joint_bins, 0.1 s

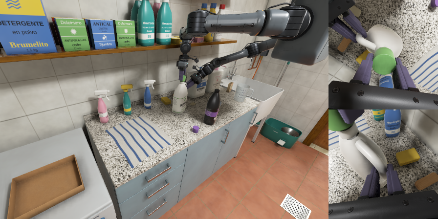R joints 57 -1 -92 57 -20 -5 -123, 545 224 1052, 28 73 -63, 94 -33 4, 19. L joints 86 45 -100 85 -78 -1 162, 528 302 1144, 0 0 -100, -52 86 0, 42. Torso joints 672. Base. Camera -218 1036 1513, 67 -52 -53, -59 -80 5

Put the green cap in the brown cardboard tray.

128 128 128 128 128 128 128 92 133 128 123 130 129 131 130 88 128 128 128 128
